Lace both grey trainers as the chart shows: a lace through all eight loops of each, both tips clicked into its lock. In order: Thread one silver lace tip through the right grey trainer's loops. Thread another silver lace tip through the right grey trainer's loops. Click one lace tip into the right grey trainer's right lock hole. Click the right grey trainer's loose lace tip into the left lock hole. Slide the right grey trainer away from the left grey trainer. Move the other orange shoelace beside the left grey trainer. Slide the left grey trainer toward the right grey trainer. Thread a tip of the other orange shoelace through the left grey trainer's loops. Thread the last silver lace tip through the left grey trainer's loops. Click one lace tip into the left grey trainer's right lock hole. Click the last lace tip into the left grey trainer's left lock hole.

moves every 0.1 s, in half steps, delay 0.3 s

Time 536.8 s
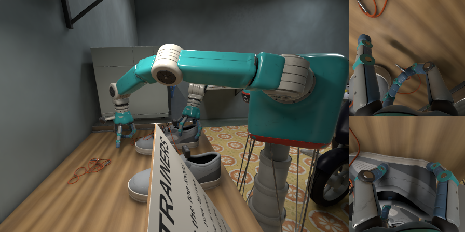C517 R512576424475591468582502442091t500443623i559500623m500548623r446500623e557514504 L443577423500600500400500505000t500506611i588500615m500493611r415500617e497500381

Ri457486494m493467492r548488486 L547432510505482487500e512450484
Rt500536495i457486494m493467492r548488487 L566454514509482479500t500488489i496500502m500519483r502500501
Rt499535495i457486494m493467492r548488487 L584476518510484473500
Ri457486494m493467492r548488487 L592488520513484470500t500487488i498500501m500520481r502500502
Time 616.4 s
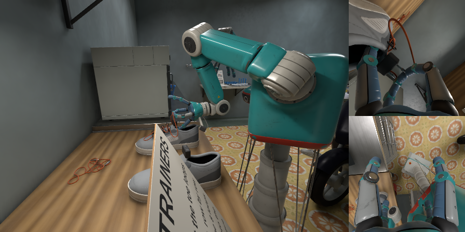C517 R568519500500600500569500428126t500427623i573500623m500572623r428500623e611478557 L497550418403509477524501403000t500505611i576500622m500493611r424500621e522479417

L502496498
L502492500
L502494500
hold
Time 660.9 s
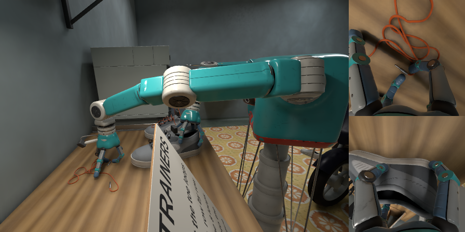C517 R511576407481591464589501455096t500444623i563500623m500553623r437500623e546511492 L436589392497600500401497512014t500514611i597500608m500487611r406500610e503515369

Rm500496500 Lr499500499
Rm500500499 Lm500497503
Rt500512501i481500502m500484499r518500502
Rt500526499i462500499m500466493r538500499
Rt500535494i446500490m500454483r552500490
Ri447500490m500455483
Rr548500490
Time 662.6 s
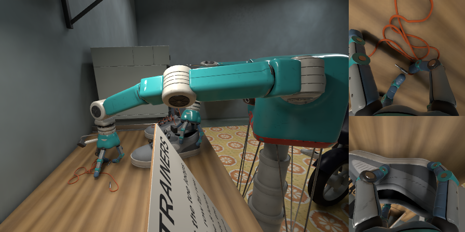C517 R511576407480591464589502455086t500446623i560500623m500546623r443500624e546511492 L436589392497600500401497512015t500514611i597500608m500486612r406500610e503515369

Lt500495500m500504501r498500498
Rm501456483 Lm500505500
Rm501456483 Lt500495500m500505500
Rm501456483 Lt500495500m500505500
Rm502456483 Lt500495500m500504500
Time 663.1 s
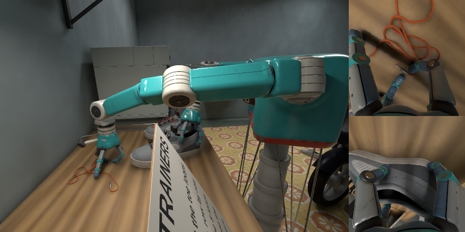C517 R511576407480591464589502455086t500446623i560500623m500546623r443500624e546511492 L436589392497600500401497512011t500511611i597500608m500487611r406500610e503515369

Rm502456483 Lt500497500m500502500
Rm502456483 Lt500496497i498500502m500506496r499500499
Rm502456483 Li496500503m500506496
Rm502456483 L503500499i496500504r501500500
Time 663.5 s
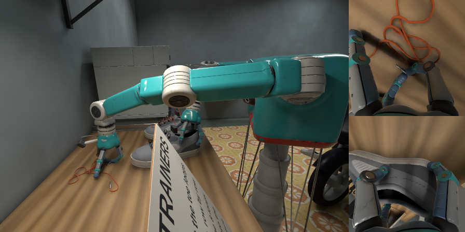C517 R511576407480591464589502455086t500446623i560500623m500546623r443500624e546511492 L436589392497600500401497512001t500506611i597500608m500492611r406500610e503515368

Rm502456483 L503494499i497500503
Rm502456483 L502488501i497500502
Ri447501490m502456483 L500484500i499500501m500506496
Ri447501490m502456483r548501490 L501478498t500496497m500507495r499500499
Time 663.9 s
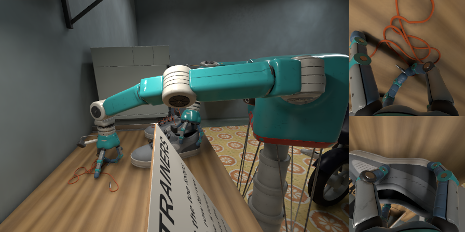C517 R511576407480591464589502455086t500446623i560500623m500546623r443500624e546511492 L436589392497600500401497512000t500506611i594500611m500492611r406500611e503515368

Ri447501490m502456483r548501490 L501470498
Ri447501490m502456483r548501490 L500466500t500495496m500509494
Ri447501490m503456483r547501490 L502464501
Ri447501490m503456483r547501490 L502470501t500494495i499500500m500510493r498500498
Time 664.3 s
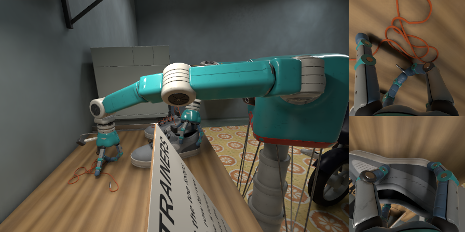C517 R511576407480591464589502455086t500446623i560500623m500546623r443500624e546511492 L436585392497600500401497512000t500506611i591500613m500492611r410500614e503511367

Ri447501490m503456483r548501490 Lt500493495m500511492
Ri447501490m503456483r547501490
Ri447501490m503456483r547501490 Lt500492494i496500503m500513491r498500498
Ri447501490m503456483r547501490 Lt500492493m500514489
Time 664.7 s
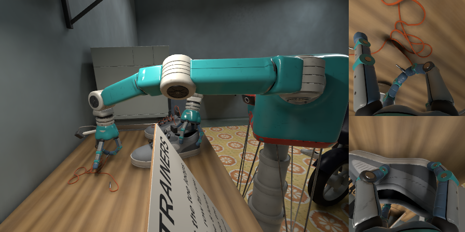C517 R511576407480591464589502455086t500446623i560500623m500546623r443500624e546511492 L436579392497600500401497512000t500506611i591500613m500492611r412500615e503508366

Ri447501490m503456483r547501490 L506494496500508500500
Ri447501490m503456483r547501490 L512490491500522500500t500490492i496500502m500515488r497500498
Ri447501490m503456483r547501490 L522480480500546500500e504454461
Ri447501490m503456483r547501490 L535470468498576499500t500489491i497500502m500516486e507442439
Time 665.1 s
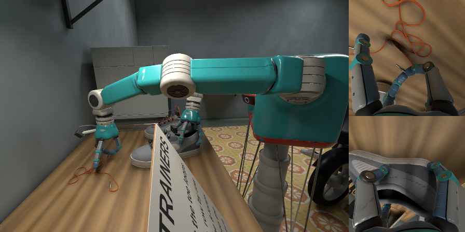C517 R511576407480591464589502455086t500446623i560500623m500546623r443500624e546511492 L436579392497600500401497512000t500505611i588500615m500492611r413500616e503508366

Ri447501490m504456483r547501490 L547462459498598499500e513440422
Ri448501490m504456483r547501490 L552460457499608497500t500488490i498500501m500518485r501500500
Ri447501490m504456483r547501490 L554460458497610497500i498500501m500519484
Ri447501490m504456484r547501491 L553460460497610497500t500488489i498500501m500520483r501500501
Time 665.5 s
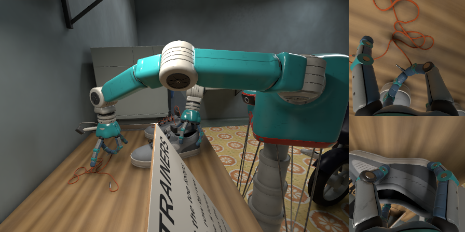C517 R511576407480591464589502455086t500446623i560500623m500546623r443500624e546510492 L441576388497600500410497544000t500505611i584500617m500492611r411500615e504499357

Ri447501490m504456484r547501491 L551460459497610497500t500487488m500520482r505500503
Ri447501490m504456484r547501491 L552460457497612497500t500486487i498500501m500521480
Ri447501490m504456484r547501491 L553460460499612496500r503500502e533478439
Ri447501490m504456484r547501491 L551464465503608492500t500485486i498500501m500522479r503500502e532482448
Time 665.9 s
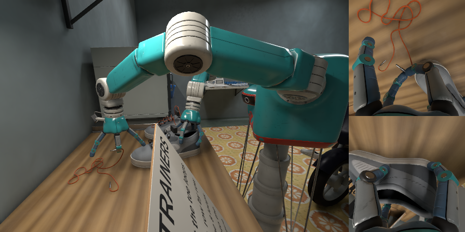C517 R511576407480591464589502455086t500446623i560500623m500546623r443500624e546511492 L452568379498600501469499595000t500505611i582500618m500492611r412500615e509490341

Ri447501490m504456484r547501491 L545476480505602485500
Ri447501490m504456484r547501491 L537490503511592474500t500484485i498500501m500523477r502500501
Ri447501490m504456484r546501491 L530506524513578464500
Ri447501490m504456484r546501491 L527518542511564459500t500484484i498500501m500524475r501500501
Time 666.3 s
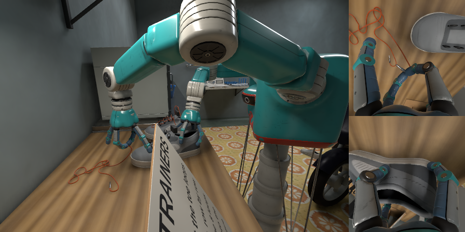C517 R511576407480591464589502455086t500446623i560500623m500546623r443500624e546511492 L463560371501600501548499588000t500505611i580500619m500492611r416500618e516485327

Ri447501490m504456483r546501491 L527526554504550459500t500483483i498500501m500525474r502500501
Ri447501489m504456483r546501491 L528530559494536464500
Ri447501489m504456483r546501491 L524526551491522473500i498500501r500500499
Ri447501489m504456483r546501491 L518518538491514484500i498500501r501500500
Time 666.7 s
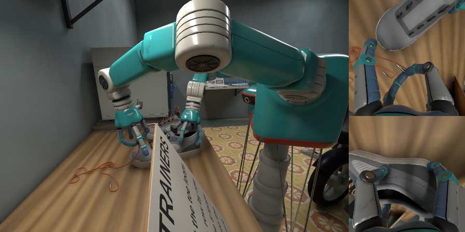C517 R511576407480591465589502455086t500446623i560500623m500546623r443500624e546511492 L471562376529596502587473541000t500505611i578500620m500492611r418500619e510493335

Ri447501489m504456483r546501491 L510508520495506492500r503500501
Ri447501489m504456483r546501491 L504502506
Ri447501489m504456483r546501491
Ri446501489m504456483r546501491
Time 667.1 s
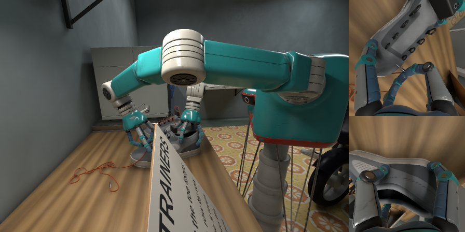C517 R511576407480591464589502455086t500446623i560500623m500546623r443500624e546511492 L475566385544589491587460529000t500505611i577500621m500492611r420500620e506498346

Ri446501489m505456483r546501491 Lr502500501
Ri446501489m505456483r546501491 L501498503500502500500
Ri446501489m505456483r546501491 L502498507
Ri446501489m505456483r545501491 L503502514498502499500
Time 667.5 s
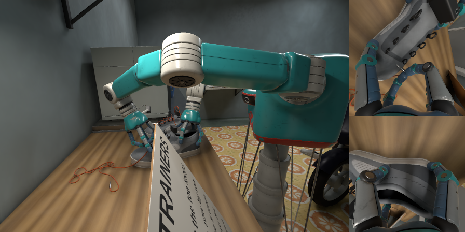C517 R511576407480591464589502455086t500446623i560500623m500546623r443500624e546511492 L476567386545589490587459529000t500505611i576500621m500492611r423500621e505498348

Ri446501489m505456483r545501491 L505504521496502499500
Ri446501489m505456483r545501492 L504504523496502499500e496500528
Ri446501489m505456483r545501492 L504502518
Ri446501489m505456483r545501492 L503500510
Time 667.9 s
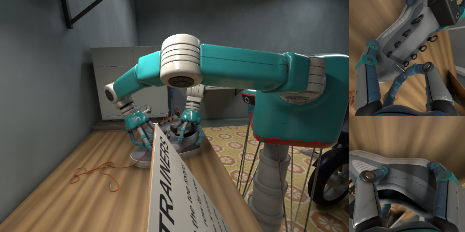C517 R511576407480591465589502455086t500446623i560500623m500546623r443500624e546511492 L476568388546588489587459528000t500505611i576500621m500492611r425500622e505499349

Ri446501489m505456483r545501492 L503500503
Ri446501489m505456483r545501492
Ri446501489m505456483r545501492
Ri446501489m505456483r545501492
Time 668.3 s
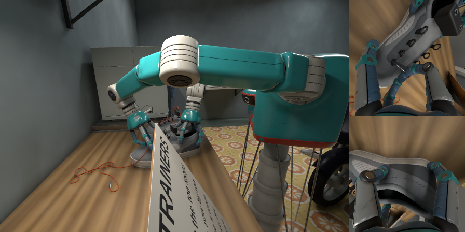C517 R511576407480591465589502455086t500446623i560500623m500546623r443500624e546511492 L477568392546588487587459528000t500505611i576500621m500492611r425500622e504499353

Ri446501489m505456483r545501492 L501498503
Ri446501489m505456483r545501492 L499500508
Ri446501489m505456483r545501492 L500502513
Ri446501489m505456483r544501492 L499504515502498501500
Ri446501489m505456483r544501492 L501504515
Ri446501489m505456483r544501492 L501504515
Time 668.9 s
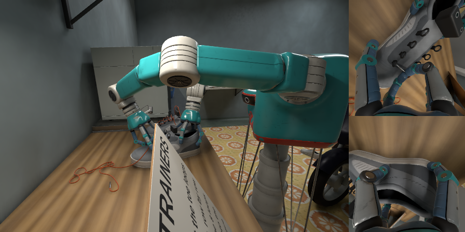C517 R511576407480591465589502455086t500446623i560500623m500546623r443500624e546511492 L477569392546588487587459528000t500505611i576500621m500492611r425500622e504499354

Ri446501489m505456483r544501492 L500502511502500501500
Ri446501489m505456483r544501492 L498498506
R501498498i445501488m505456483r544502492 L497496503508494503500
Ri445501489m505456483r544502492 L499496504515488505500
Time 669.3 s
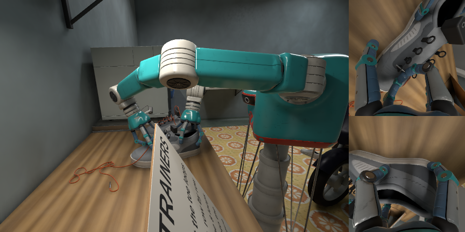C517 R511576407480591465589502455086t500446623i560500623m500546623r443500624e546511492 L476570396546588488587459528000t500505611i576500621m500492611r425500622e504501357

Ri445501488m505456483r544502492 L501498504520486509500
Ri446501489m506456483r544502492 L502500505522484510500
Ri446501489m506456483r544502492 L502500507519486507500
Ri445501489m506456484r543502493
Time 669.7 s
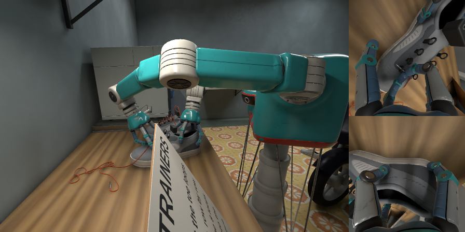C517 R511576407480591464589502454086t500446623i560500623m500546623r443500624e546511492 L476570397545589495586459530000t500505611i576500621m500492611r425500622e504500354

Ri445501488m506456483r543502493
Ri445501488m506456483r543502493
Ri445501488m506456484r543502493
Ri445501488m506456484r543502493
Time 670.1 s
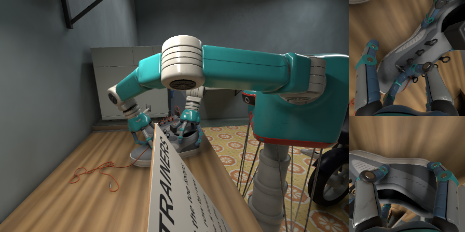C517 R511576407480591465589501454086t500446623i560500623m500546623r443500624e546511492 L476570397540591509585459533000t500505611i576500621m500492611r425500622e505500346

Ri445501489m506456484r543502493
Rt501532495i445501488m506456483r543502493 L501498503496504499500
Ri445501488m506456484r543502493 L501496498489510496500
Ri447501489m506456483r543502493 L501494496481516493500
Ri448501490m506456483r543502493 L503492492479518493500
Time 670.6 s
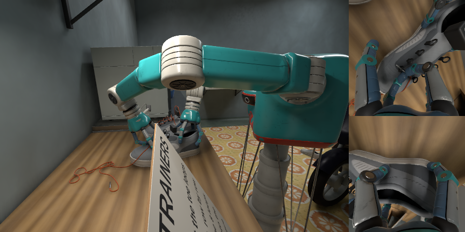C517 R511576407480591464588501453086t500446623i560500623m500546623r443500624e546511492 L476570397540591509585459533000t500505611i576500621m500492611r425500622e505500346

R503498499500496500500i448501490m506456483r543502493 L504492489481514493500
Ri447501490m506456483r543502493 L504494484489508496500
Ri447501490m506456483r542502493 L504494482494504498500
Ri447501490m506456483r542502493 L505492481496502499500
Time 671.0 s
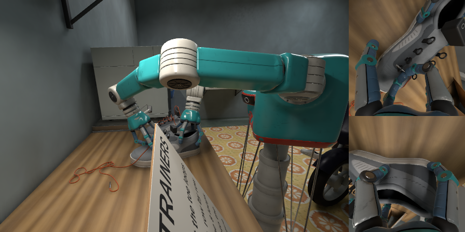C517 R511576407480591465589502454086t500446623i560500623m500546623r443500624e546511491 L476570396545589493586459529000t500505611i576500621m500492611r425500622e504500353

Ri447501490m506456483r542502493 L504492484
Ri447501490m506456483r542502493
Ri447501490m506456483r542502493
Ri447501490m506456483r542502493
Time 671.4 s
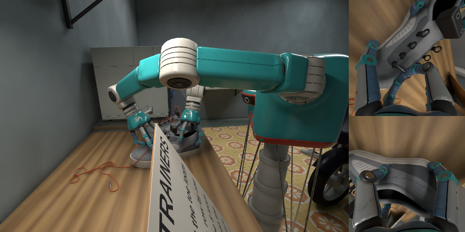C517 R511576407480592465589502455086t500446623i560500623m500546623r443500624e546510491 L477569392546588487587458528000t500505611i576500621m500492612r425500622e504500354

Ri447501490m506456483r542502493
Ri447501490m506456483r542502493
Ri447502490m506456483r542502493
Ri447502490m506456483r542502493 L501498503
Ri447502490m507456483r542502493 L498498510500502500500
Ri447502490m507456483r542502493 L497500514
Ri448502490m507456483r542502493 L498502516501500503500
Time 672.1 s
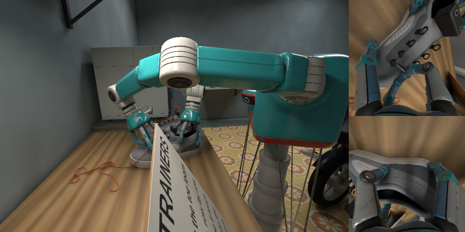C517 R511576407480592465589502455086t500446623i560500623m500546623r443500624e546510491 L477569392546588487587458528000t500505611i576500621m500492612r425500622e504500353

Rt501532495i447502490m507456483r541502494 L501504515501498503500
Rt501532495i447502490m507456483r541502494 L502504513502498501500
Rt501532495i447502490m507456483r541502494 L500500511
Rt501532495i447502490m507456483r541502494 L498496506504498501500
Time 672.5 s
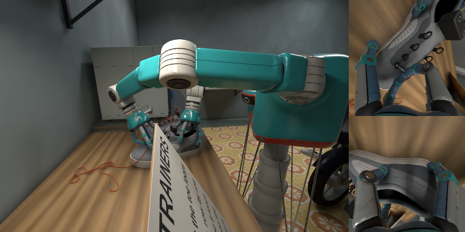C517 R511576407480591465589502455086t500446623i560500623m500546623r443500624e546510491 L476569394546588487587459527000t500505611i576500621m500492612r425500622e504501356

Rt501532495i447502489m507456483r541502493 L499494504508494503500
Rt501532495i446502489m507455483r541502494 L499494502515490505500
Rt501532495i446502489m507456483r541502494 L501496503521486507500
Rt501532495i446502489m507456483r541502494 L502500505522484510500
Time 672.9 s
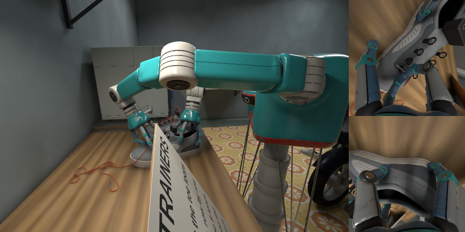C517 R511576407480591465589502455086t500446623i560500623m500546623r443500624e546510491 L476570396545588489587459528000t500505611i576500621m500492612r425500622e504501357

Rt501532495i447502490m507456483r541502494 L502500505518486509500
Rt501532495i448502490m507456483r541502494
Rt501532495i447502490m507456483r541502494
Rt501532495i447502490m507456483r541502494
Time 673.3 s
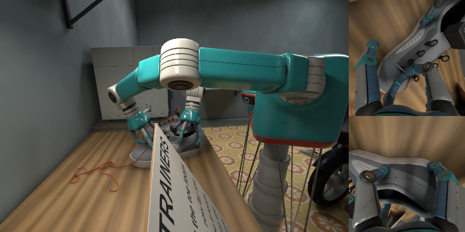C517 R511576407480591465589502455086t500446623i560500623m500546623r443500624e546511491 L475570398541591504586459531000t500505611i576500621m500492612r425500622e505500349

Rt501532495i446502489m507456483r541502494
Rt501532495i446502489m507456483r540502494
Rt501532495i447502490m507456483r540502494
Rt501532495i447502490m507456483r540502494 L503498499t500485484i501500500m500524476r498500499
Rt501532495i447502489m507456483r540502494 L503500497502498501500t500493492i509500495m500514487r490500495
Rt501532495i446502489m507456483r540502494 Lt500504498i514500491m500500497r485500491
Rt501532495i447502489m507456483r540502494 L505498498t500508500i516500489m500495500r483500489
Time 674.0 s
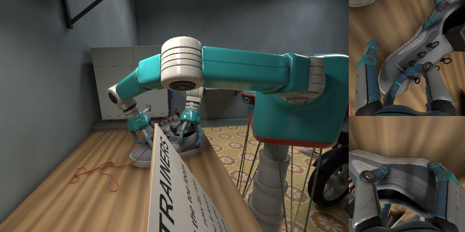C517 R511576407480591465589502455086t500446623i560500623m500546623r443500624e546511491 L475570398539591510586460532000t500505611i576500621m500492612r425500622e505500346

Rt501532495i448502490m507456483r540502494 L506498496t500508501i513500491m500493501r488500491e500494500
Rt501532495i447502490m507456483r540502494 L505498491m500494501r493500494
Rt501532495i447502489m507455482r540502494 L505498487t500502500m500498500
Rt501532495i447502489m507456482r540502494 L505498487i501500499r498500498
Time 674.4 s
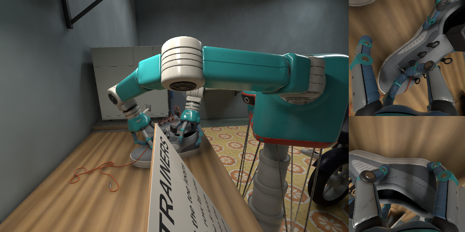C517 R511576407480591465589502455086t500446623i560500623m500546623r443500624e546510491 L476571398539591511586459532003t500508610i588500614m500492610r411500614e506500345

Rt501532495i448502490m508456483r540502494 L505498491t500499500
Rt501532495i448502490m508456483r540502494 L503498497
Rt501532495i447502490m508456483r540502494
Rt501532495i447502489m508456483r540502494
